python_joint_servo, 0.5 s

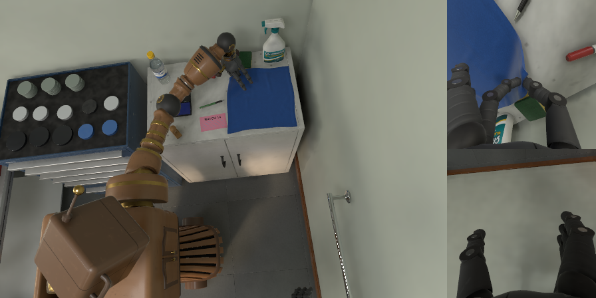R joints 22 0 113 0 -107 -90, 608 -236 25, 47 0 -88, 0 100 0, 126, tips 0 -75 145, 23 74 147, 0 74 147, -23 74 147. L joints 31 70 54 -121 104 99, 427 780 76, 3 -2 -100, -68 73 -4, 1, tips 0 11 145, 23 -90 139, 0 -7 147, -23 -90 139. Torso joints 717. Camera 467 14 1275, -9 32 -94, 99 -8 -12
right.servo_j([0.392, 0.001, 1.970, 0.002, -1.874, -1.569])
right.gripper.move(0.126)
right.move_thumb(0.000, -0.075, 0.145)
right.move_index(0.023, 0.074, 0.147)
right.move_middle(0.000, 0.074, 0.147)
right.move_ring(-0.023, 0.074, 0.147)
left.servo_j([0.534, 1.228, 0.951, -2.115, 1.810, 1.734])
left.gripper.move(0.001)
left.move_thumb(0.000, 0.011, 0.145)
left.move_index(0.023, -0.090, 0.139)
left.move_middle(0.000, -0.007, 0.147)
left.move_ring(-0.023, -0.090, 0.139)
torso.move(0.717)

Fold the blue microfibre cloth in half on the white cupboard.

right.servo_j([0.391, 0.000, 1.971, 0.001, -1.874, -1.570])
left.servo_j([0.404, 1.306, 1.254, -1.917, 1.862, 1.971])
left.gripper.move(0.000)
left.move_thumb(0.000, -0.021, 0.125)
left.move_index(0.023, -0.087, 0.141)
left.move_middle(0.000, 0.036, 0.112)
left.move_ring(-0.023, -0.087, 0.141)
